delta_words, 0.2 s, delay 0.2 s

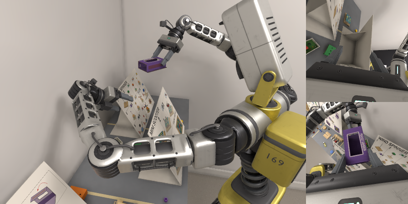R 30 255 814, -55 71 -45, -64 0 77, 61. L -120 417 696, 64 55 53, 73 -66 -19, 84. Base. Camera 710, 1 50 86, 100 -3 0

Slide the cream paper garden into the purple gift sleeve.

R right 0 tipaway 0 close 5 L left 26 down 66 near 6 cw 13 tipleft 22 B500500500
